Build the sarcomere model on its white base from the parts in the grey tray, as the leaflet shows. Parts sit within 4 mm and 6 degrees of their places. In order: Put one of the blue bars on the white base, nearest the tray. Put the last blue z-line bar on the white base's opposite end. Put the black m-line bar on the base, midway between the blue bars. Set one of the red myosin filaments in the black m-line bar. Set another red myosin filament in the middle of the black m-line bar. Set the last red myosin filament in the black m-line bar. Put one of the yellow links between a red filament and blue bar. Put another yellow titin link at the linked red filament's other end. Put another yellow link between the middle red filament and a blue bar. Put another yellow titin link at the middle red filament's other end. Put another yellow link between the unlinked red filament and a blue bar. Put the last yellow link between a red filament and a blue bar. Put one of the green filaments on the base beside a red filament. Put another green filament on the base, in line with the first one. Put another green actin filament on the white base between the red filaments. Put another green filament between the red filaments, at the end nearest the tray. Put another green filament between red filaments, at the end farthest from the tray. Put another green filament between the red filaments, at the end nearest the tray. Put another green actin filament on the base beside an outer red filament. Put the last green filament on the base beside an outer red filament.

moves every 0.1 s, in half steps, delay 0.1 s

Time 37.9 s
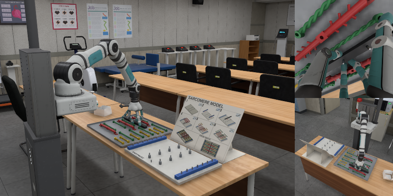C514 R476666744501600500581499559023t500480647i611464631m511516647r488516647l388464629e441529683

Rt500517489i499500501m490486490r510487490l504501503
Rt500525482i496501504m486480484r514480484l506502505
Rt500522485i493502506m488483487r511483487l506502505
Rt500524484i493503506m488481486r511482487l506502505
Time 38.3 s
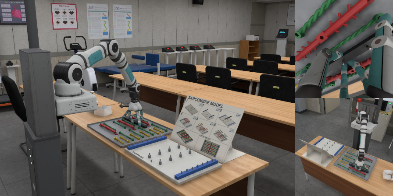C514 R476666744501600500581499559018t500482645i609465633m509514645r491514645l392465633e441529683

R500494498t500526481i494502505m487479484r512480484l506502505
R500482498t500527480i495502504m487478483r513478483l506502504
R500466496l506502504
R501446490500502500500t500528479l507502504
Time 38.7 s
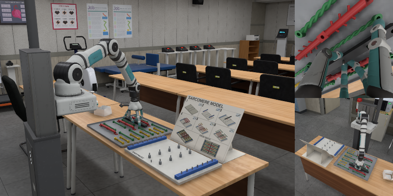C514 R476664744501600500581499559017t500482645i602467639m509514645r492514645l398467638e441528682

R504432478500504500500m486477482r512477483l507502504
R511434447500516500500i499500501l506502504
R518448416500526500500l505502503
R524470395500532502500m487477482l505501503
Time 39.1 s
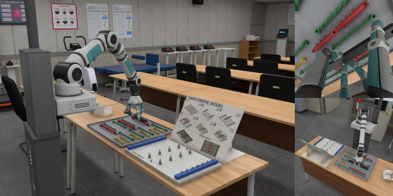C514 R478652736501600500585499552017t500483645i600468640m508514645r491514645l406470642e440517677

R526486391500534502500l505501502
R528496389500534500500
R528498389500532500500
R530498389498532500500
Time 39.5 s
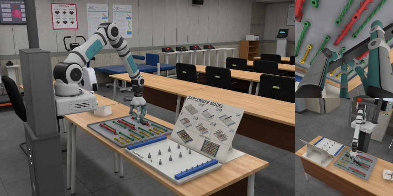C514 R484650713500600501595499530017t500483645i599468640m508514645r491514645l411471645e445506667

R532498388498534500500
R532498390500534500500m488476482r511476483
R532498390500534500500
R534498390498532500500
